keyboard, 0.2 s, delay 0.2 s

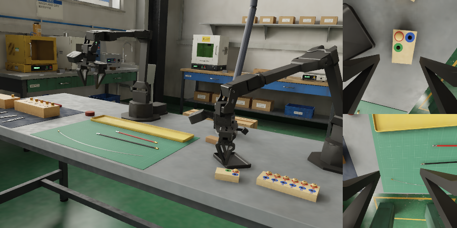R -336 182 1245, -6 100 5, 86 8 -50, 66. L 181 317 828, 4 100 2, -24 3 -97, 66. Camera 1201, 1 23 97, 100 -6 0

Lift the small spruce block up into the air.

L> f1
